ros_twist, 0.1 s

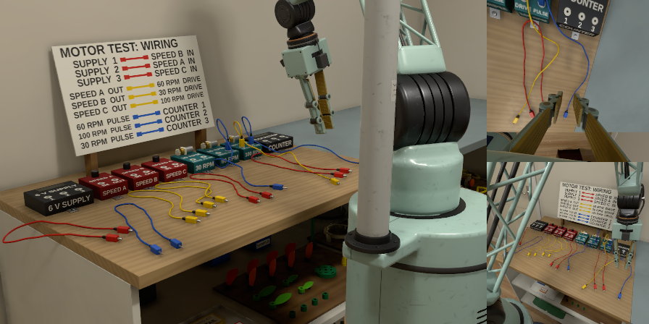R 542 -375 117, -16 -20 -97, 6 -98 20, 30. Camera -522 988 489, 69 -67 -27, -70 -71 -2

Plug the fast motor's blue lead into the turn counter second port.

twist: {linear: {x: -0.095, y: -0.054, z: -0.040}, angular: {x: 0.13, y: 0.68, z: -0.22}}
gripper: {position: 0.030}
